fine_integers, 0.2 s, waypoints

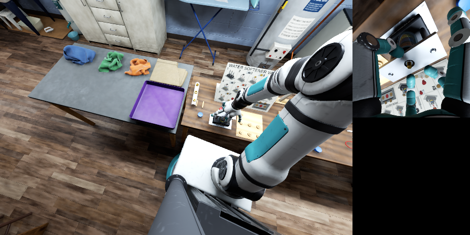R 446 27 929, 10 2 -99, 98 15 10, 50, tips 0 -33 135, 89 -29 145, 19 27 135, -20 26 135, -90 -29 145. Base. Camera -4 209 1674, 37 15 -92, 38 -93 0
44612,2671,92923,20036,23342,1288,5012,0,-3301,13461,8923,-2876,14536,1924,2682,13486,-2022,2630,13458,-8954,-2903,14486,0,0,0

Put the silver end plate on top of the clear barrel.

44541,2637,91775,20039,23348,1284,3548,0,-2956,13345,8890,-2857,14552,1865,2378,13373,-1892,2317,13287,-8923,-2885,14502,-4,-7,0
